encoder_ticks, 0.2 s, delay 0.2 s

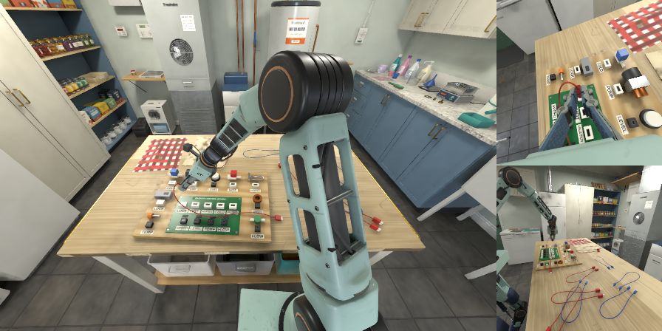R joints -21 32 13 106 57 35 74, 431 431 156, -2 66 -75, 100 2 -2, 11. Torso joints 416. Base. Camera 2 140 678, 73 5 -68, 6 -100 0
1812,2409,2197,3257,2695,2444,2891,11,416,0,0,2048

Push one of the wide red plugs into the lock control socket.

1893,2503,2314,3287,2895,2364,2636,0,416,0,0,2048
